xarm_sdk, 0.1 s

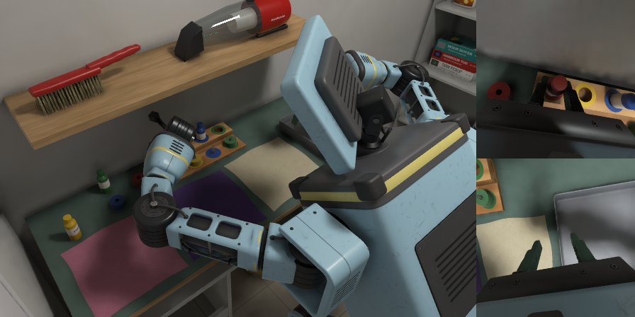R 542 -186 114, 31 3 -95, 9 -100 0, 57. L 750 242 65, 67 0 -75, 0 -100 1, 31. Base. Camera -160 636 881, 59 -46 -67, -62 -78 -1
right.set_servo_cartesian([542.2, -186.0, 113.6, -179.8, -18.2, 5.2])
right.set_gripper_position(442)
left.set_servo_cartesian([750.1, 241.8, 65.3, 179.5, -41.8, 0.5])
left.set_gripper_position(238)
base.move(0.0, 0.0, 0.0)

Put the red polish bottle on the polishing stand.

right.set_servo_cartesian([542.1, -185.8, 113.8, -179.8, -18.2, 5.2])
left.set_servo_cartesian([749.1, 241.6, 58.3, 179.5, -41.8, 0.5])
left.set_gripper_position(210)
base.move(-0.1, 0.0, 0.0)
